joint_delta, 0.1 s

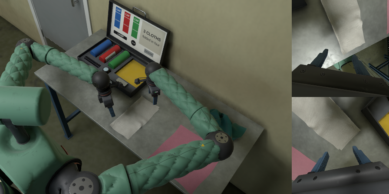R joints 87 31 -93 105 86 -89 -72, 736 -30 104, -1 -4 -100, 56 82 -4, 76. L joints 71 50 -80 135 79 -79 49, 529 88 94, 0 -27 -96, -57 -79 22, 76. Torso joints 668. Base. Camera -34 -569 1317, 49 37 -79, 64 -77 3

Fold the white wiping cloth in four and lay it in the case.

R491531515527501520571500 L507500500492510497412500 B500500500
